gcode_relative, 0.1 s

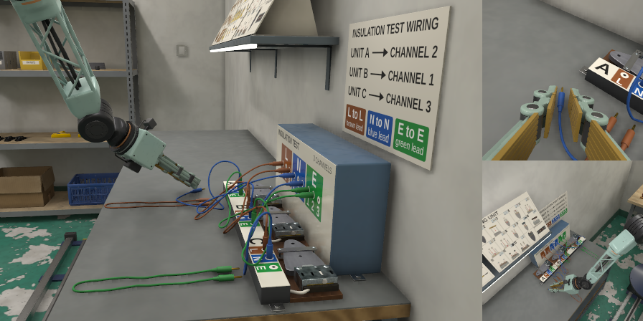R 639 947 45, 67 43 -60, 55 -84 1, 21. Base. Camera 618 -262 404, 14 96 -24, 99 -14 1

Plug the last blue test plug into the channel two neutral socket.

G91 G1 X1.0 Y0.7 Z-5.2 A0.1 B0.0 C-0.1 S20.7
